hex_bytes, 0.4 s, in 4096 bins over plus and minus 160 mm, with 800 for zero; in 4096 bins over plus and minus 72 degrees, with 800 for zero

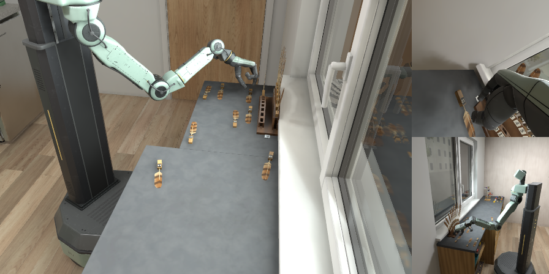R 225 818 1642, 28 92 -26, 93 -20 32, 16, tips 19 32 148, 20 81 149, 8 53 89, -13 49 80. Base. Camera 1643, 0 57 82, 100 -1 0

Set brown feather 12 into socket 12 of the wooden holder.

8EE83086B921A1EA93DE0800800800800800800800800800800800800800800800
